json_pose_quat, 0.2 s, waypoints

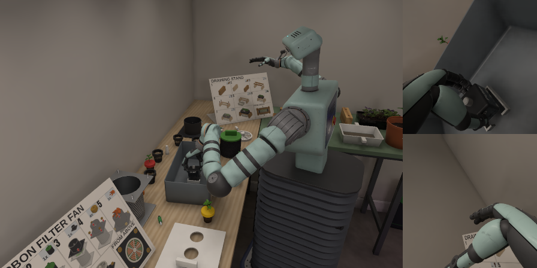R 442 -480 388, 62 77 -15, 78 -62 5, 81, tips 13 -10 103, 18 89 104, 3 90 105. L 440 233 59, -17 10 -98, -92 -36 12, 44, tips 13 -12 105, 20 -68 105, 6 -69 105. Base. Camera -148 1176 829, 44 -76 -47, -87 -50 -1
{"right": {"position": [0.442, -0.480, 0.388], "rotation": [0.268, -0.674, -0.345, -0.596], "gripper": 0.081, "thumb": [0.013, -0.010, 0.103], "index": [0.018, 0.089, 0.104], "middle": [0.003, 0.090, 0.105]}, "left": {"position": [0.440, 0.233, 0.059], "rotation": [0.006, 0.819, -0.564, -0.101], "gripper": 0.044, "thumb": [0.013, -0.012, 0.105], "index": [0.020, -0.068, 0.105], "middle": [0.006, -0.069, 0.105]}, "base": [0.000, 0.000, 0.000]}

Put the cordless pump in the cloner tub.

{"left": {"position": [0.439, 0.234, 0.057], "gripper": 0.030, "thumb": [0.015, -0.039, 0.098], "index": [0.019, -0.053, 0.103], "middle": [0.005, -0.054, 0.102]}}
